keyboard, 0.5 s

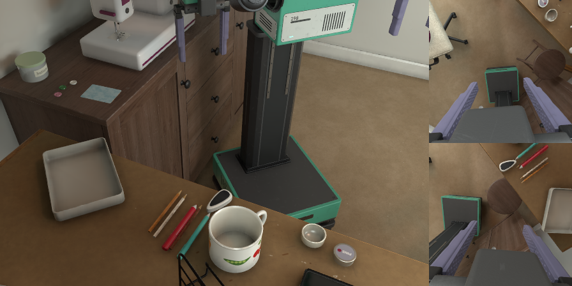R -23 456 812, 0 100 0, -94 0 -34, 80. L 402 388 802, 0 100 0, -94 0 -34, 80. Camera 774, 0 66 75, 100 0 0

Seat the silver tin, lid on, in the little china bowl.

R> a27 f78 w1 k11 e1 l4 x16 L> a1
